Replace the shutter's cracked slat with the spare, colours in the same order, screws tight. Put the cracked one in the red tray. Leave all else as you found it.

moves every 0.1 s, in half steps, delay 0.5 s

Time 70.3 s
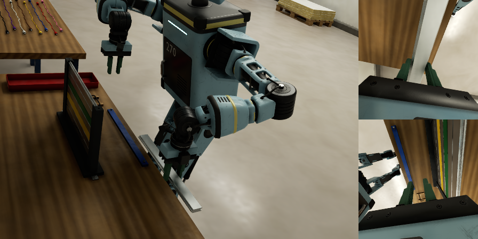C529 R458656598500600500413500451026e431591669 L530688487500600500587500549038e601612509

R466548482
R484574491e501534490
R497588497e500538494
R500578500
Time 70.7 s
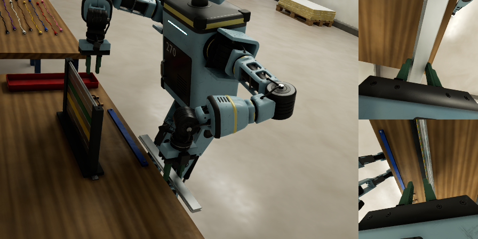C529 R439656587500600500413500451026e432595664 L530688487500600500587500549038e601612509

R500558500
R500542500
R502530501
R500516500
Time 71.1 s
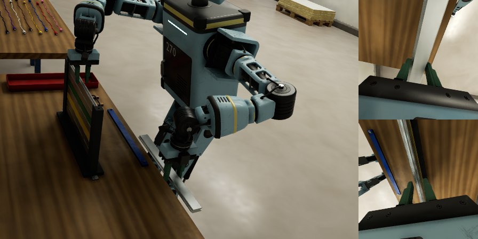C529 R432668583500600500413500451026e433601660 L530688487500600500587500549038e601612509

hold
hold
R502500501500500500474
hold
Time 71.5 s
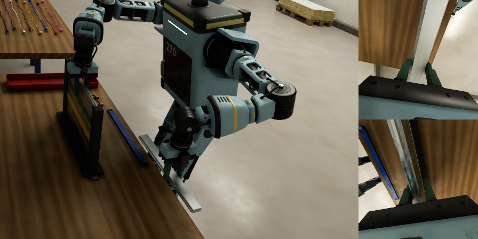C529 R432680584500600500413500451026e434608659 L530688487500600500587500549038e601612509

hold
hold
hold
hold
hold
